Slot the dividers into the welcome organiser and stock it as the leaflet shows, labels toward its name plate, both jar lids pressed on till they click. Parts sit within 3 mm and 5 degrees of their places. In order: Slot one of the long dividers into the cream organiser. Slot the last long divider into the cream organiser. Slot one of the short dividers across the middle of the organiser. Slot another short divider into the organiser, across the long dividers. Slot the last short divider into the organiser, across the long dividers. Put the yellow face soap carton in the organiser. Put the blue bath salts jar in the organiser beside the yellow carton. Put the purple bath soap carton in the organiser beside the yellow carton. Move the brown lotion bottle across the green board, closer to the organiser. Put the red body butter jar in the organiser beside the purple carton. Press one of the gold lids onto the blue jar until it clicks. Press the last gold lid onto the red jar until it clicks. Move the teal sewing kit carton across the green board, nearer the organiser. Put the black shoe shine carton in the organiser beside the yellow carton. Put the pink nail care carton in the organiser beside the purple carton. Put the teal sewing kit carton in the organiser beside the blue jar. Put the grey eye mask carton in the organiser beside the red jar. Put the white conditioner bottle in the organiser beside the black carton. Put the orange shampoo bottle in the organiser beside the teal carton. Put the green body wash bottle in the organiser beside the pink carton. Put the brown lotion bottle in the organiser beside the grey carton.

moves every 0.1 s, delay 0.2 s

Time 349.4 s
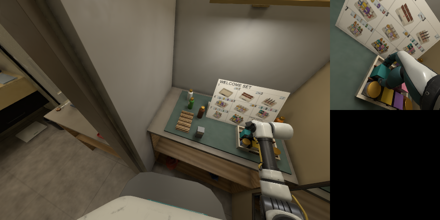C548 R635657340501600500537499593042t515517624i523573625m506574626r490543556l478542551e594622245

Rt500497500r500499505l500499504
Rr500499504l501498504
Rl501499505
Rr500500502
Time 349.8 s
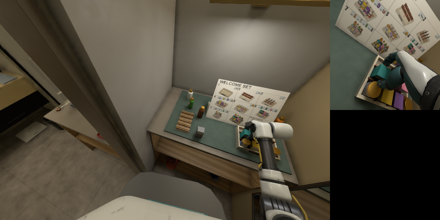C548 R635657340501600500537499593056t515511624i523582625m506582625r490541561l478540555e593622245

Rr500500502
Rr500500502l500500502
R499494499r500500502
R499488499r500500502
R496480498500501500500
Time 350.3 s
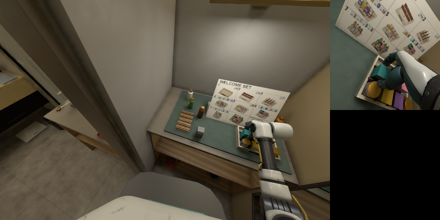C548 R635657340501600500537499593056t515511624i523582625m506582625r490541563l479539559e593622245

R491474496501502500500r500499501
R481475493501504500500
R469485489500507500500
R465494488500507500500
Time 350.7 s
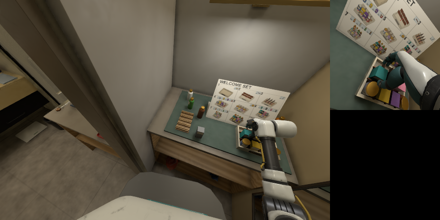C548 R633651339501600501538499592056t515511624i523582625m506582625r490540565l479539560e595621244

R469498490499505500500
R480499494499503501500
R490499497
hold
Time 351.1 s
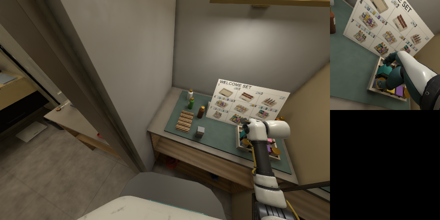C548 R621647335501600501546499589056t515511624i523582625m506582625r490540566l479539560e587627241

hold
hold
hold
hold
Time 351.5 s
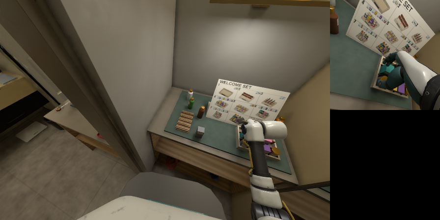C548 R620648334500600501547499588056t515511624i523582625m506582625r490540566l479539560e587627240

R498499500
R498499501
hold
hold
hold
